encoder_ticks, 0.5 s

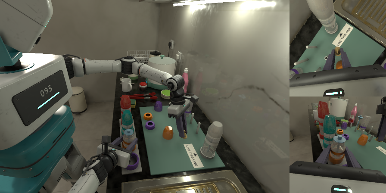R joints 86 26 -127 115 -49 -20 -53, 378 120 57, 21 91 -37, 97 -23 -1, 54. L joints 85 33 -86 72 -97 72 7, 635 185 76, 26 -15 -95, -52 -85 -1, 22. Torso joints 385. Base. Camera 498 -359 589, -9 86 -51, 99 12 3
3032,2346,607,3359,1491,1817,1440,54,3012,2426,1070,2865,941,2870,2131,22,385,0,0,2048

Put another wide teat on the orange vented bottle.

3033,2345,607,3358,1493,1819,1441,44,3056,2567,1070,3187,1005,2911,2101,20,384,0,0,2048
